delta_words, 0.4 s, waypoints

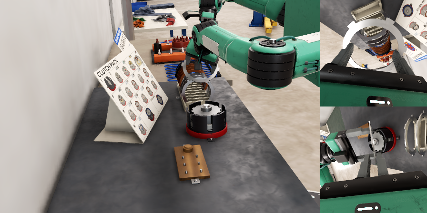R 148 312 1331, -22 68 -69, -3 71 71, 16. L 128 374 1256, -3 73 68, -88 -34 33, 90. Camera 1450, -3 39 92, 100 7 0

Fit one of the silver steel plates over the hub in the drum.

R left 6 down 21 away 46 tipaway 12 ccw 2 tipright 4 L right 2 down 29 near 37 tipnear 15 cw 5 tipleft 1 open 2
